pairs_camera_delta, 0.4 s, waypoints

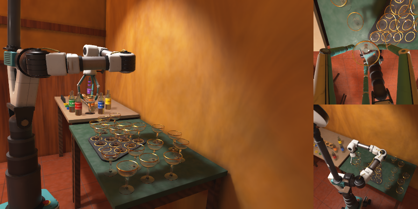R -434 -47 1352, -7 98 20, 2 21 -98, 82, tips 0 -47 199, 42 24 199, -40 24 199. Base. Camera 534, 7 -98 -20

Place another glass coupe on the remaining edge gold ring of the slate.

position x=+100 y=+15 z=-133 rotation rx=-0.3 ry=-0.1 rz=-0.1 grip=-15 thumb thumb_x=+0 thumb_y=+10 thumb_z=-1 index index_x=-14 index_y=-8 index_z=-2 middle middle_x=+14 middle_y=-8 middle_z=-2 | base forward=+0 left=+0 turn_left=+0.0
